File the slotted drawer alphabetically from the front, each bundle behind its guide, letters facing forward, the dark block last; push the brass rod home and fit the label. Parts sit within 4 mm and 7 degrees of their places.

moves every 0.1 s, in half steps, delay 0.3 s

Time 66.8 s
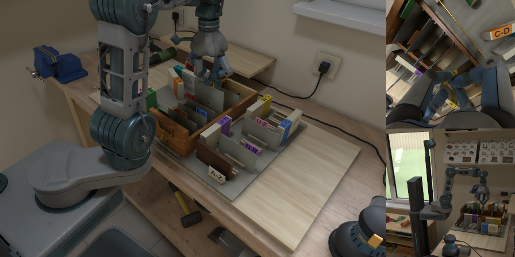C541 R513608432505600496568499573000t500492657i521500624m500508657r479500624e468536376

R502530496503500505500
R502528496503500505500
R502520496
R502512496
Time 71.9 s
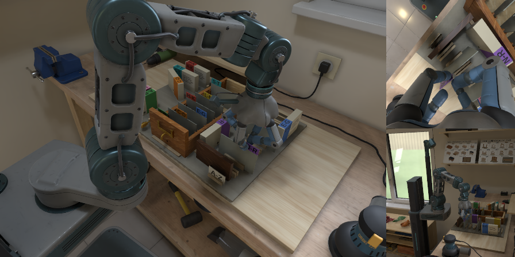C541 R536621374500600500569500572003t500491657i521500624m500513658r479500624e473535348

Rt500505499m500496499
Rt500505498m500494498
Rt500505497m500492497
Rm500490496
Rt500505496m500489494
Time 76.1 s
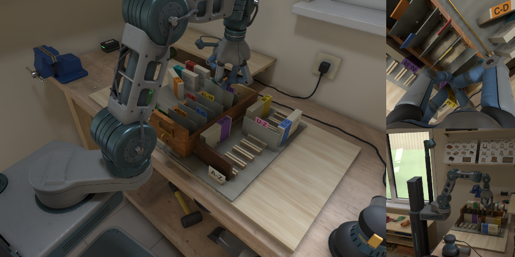C541 R527613433496600505569499572000t500491656i521500624m500507656r479500624e481540377

R498520504495500496500
R497510502
R498504501
R500502500499500498500
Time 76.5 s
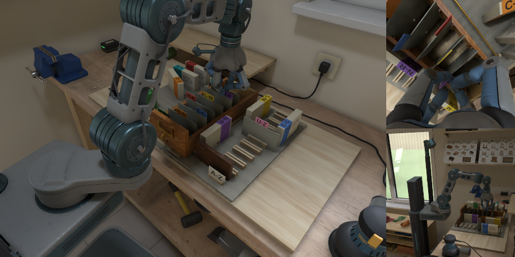C541 R526618433499600501569500572000t500491656i521500624m500507656r479500624e480540379

hold
hold
Rt500491500m500507500
Rt500491499
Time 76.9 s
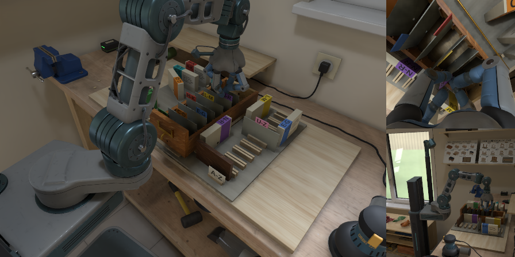C541 R526619433500600500569500572000t500491656i521500624m500507656r479500624e480540380

Rt500491498
Rt500492500m500507500
Rt500497501m500508501
Rt500499502
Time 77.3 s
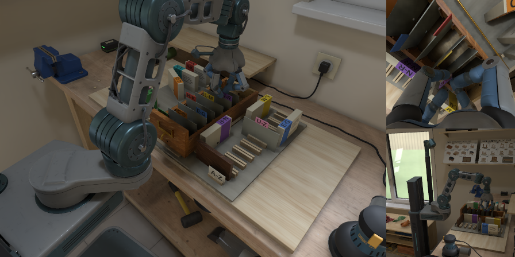C541 R526619433500600500569500572011t500483655i521500624m500513656r479500624e479540380

Rm500504501
Rt500501501
hold
hold
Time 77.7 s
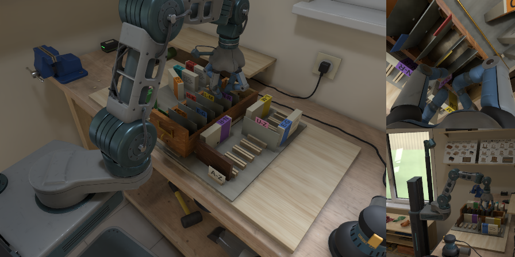C541 R526619433500600500569500572021t500480657i521500624m500520657r479500624e479540380

R502478496
R508462490
R522466471
R539482447e517502469
R559496422
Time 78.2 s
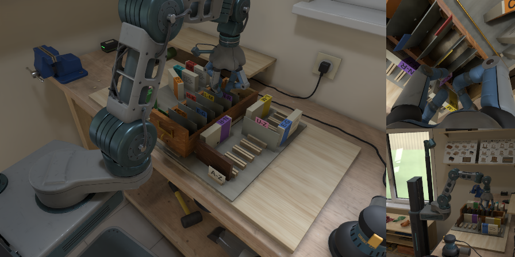C541 R527615433501600500569500572021t500480657i521500624m500520657r479500624e479540379

R573504402
R575508398
R571508403
R559510422
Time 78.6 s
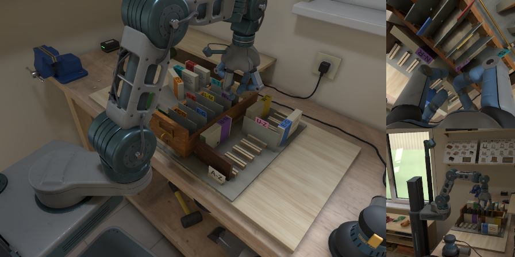C541 R538613417500600500569500572021t500480657i521500624m500520657r479500624e483540371

R540508446
R519506473
R507502492
hold
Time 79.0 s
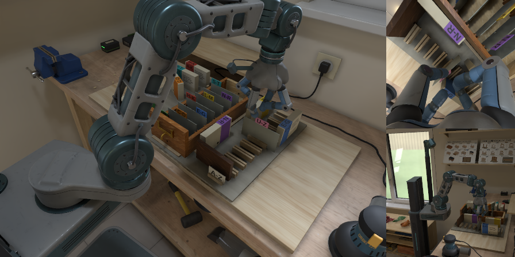C541 R551615399500600500569500572021t500480657i521500624m500520657r479500624e488542364

hold
hold
hold
R498512501
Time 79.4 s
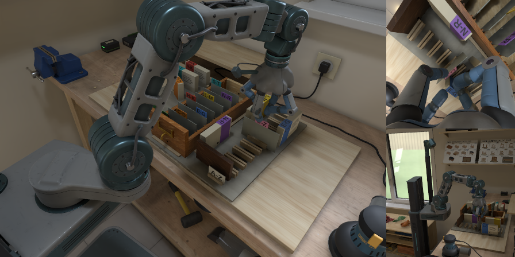C541 R552615399500600500569500572021t500480657i521500624m500520657r479500624e489542364

R501524502
R500528500
R500524500
R499514498
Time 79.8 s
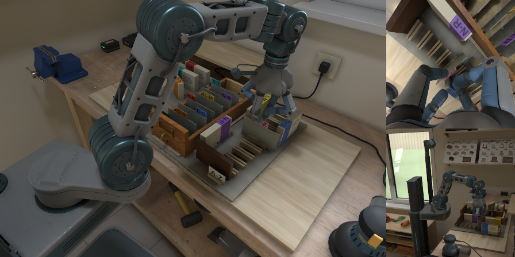C541 R552618399500600500569500572021t500480657i521500624m500520657r479500624e489542364

hold
R500500500
hold
Rt500511500m500494500
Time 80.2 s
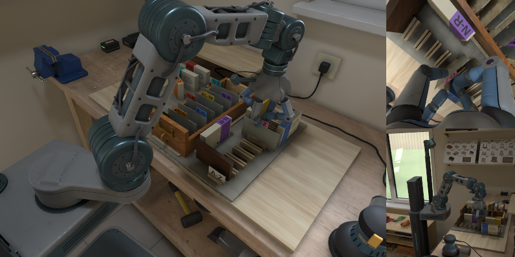C541 R552621399500600500569500572021t500480657i521500624m500520657r479500624e489543364

hold
Rt500510499m500494500
Rm500493500
Rm500493499
Rm500494499
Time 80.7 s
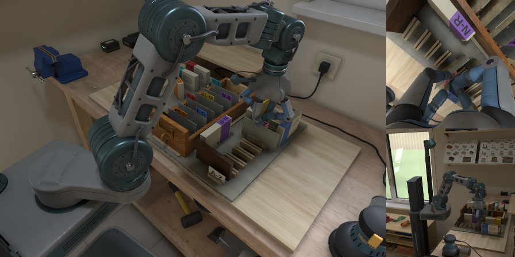C541 R552621399501600500569500572005t500490657i521500624m500515657r479500624e489543364

Rm500496499
Rt500502500m500494497
Rm500492496
Rt500503499m500490495
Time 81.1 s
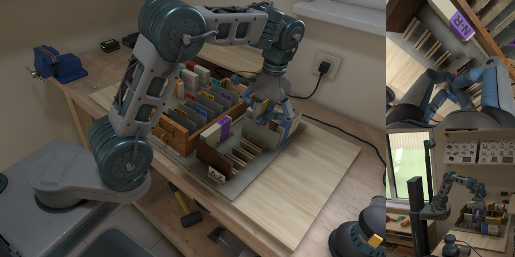C541 R552621399501600500569500572000t500491657i521500624m500510657r479500624e489543364

Rt500504498m500489494
Rt500505497m500489494
Rt500506496m500489493
R500496500
R496476498502500496500
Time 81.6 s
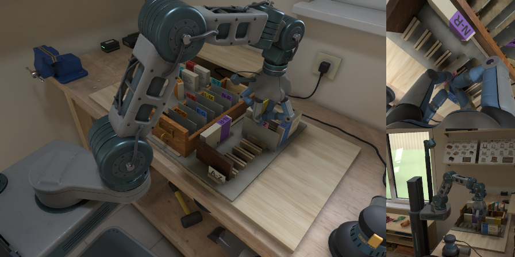C541 R552621399500600500569500572000t500491657i521500624m500508657r479500624e489543364

R491448496507500492500
R485416502507500489500
R482400513506500487500
R476408535506500487500
R471426554505500488500
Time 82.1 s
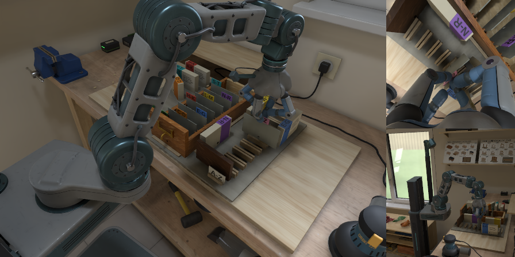C541 R550613399505600503569495572000t500491657i521500624m500508656r479500624e484539361

R470444564504500491500
R473460569505500493500
R479478559504500495500
R481492555503500498500
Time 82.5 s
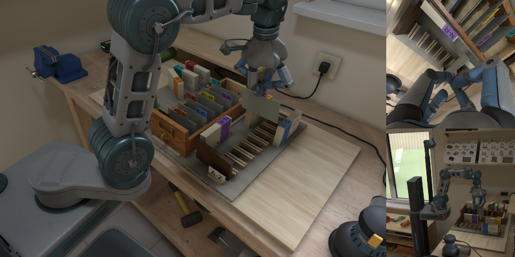C541 R545595407514599507568485572000t500491657i521500624m500508656r479500624e476536363

R477500571503500498500
R469502590504500495500
R465504595506500494500e496506541
R468512588507500496500
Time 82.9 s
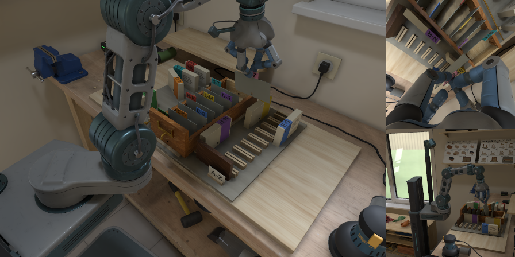C541 R541591420517598510568481571000t500491657i521500624m500508656r479500624e475537370

R481532574503500501500
R488550567498500504500
R495554554492500507500
R497544539492500507500
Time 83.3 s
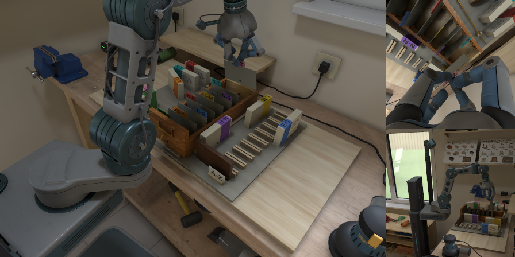C541 R534593440520597514567476570000t500491657i521500624m500508656r479500624e475538379

R500524521496500505500
hold
hold
hold
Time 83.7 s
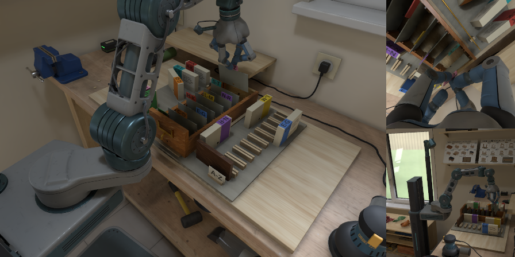C541 R533603450515598509568483571000t500491657i521500624m500508656r479500624e478542389

R494504501499498498500
R491508501495498496500
R494508501
R498508501
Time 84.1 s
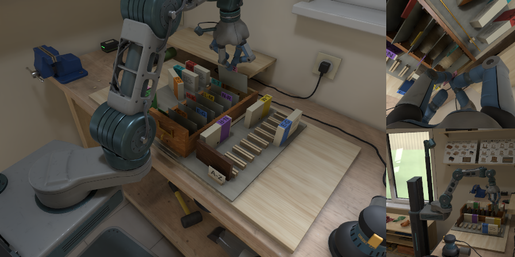C541 R533603450515598509568483571000t500491657i521500624m500508656r479500624e478542389

R500512500
R497514502
R493516504
R496516505
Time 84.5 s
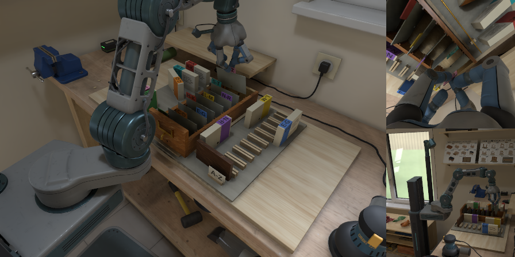C541 R532605450517598507567484572000t500491657i521500624m500508656r479500624e477542390

R508520507499500505500
R520524511497500511500
R523528512494500513500
R518530508494500513500
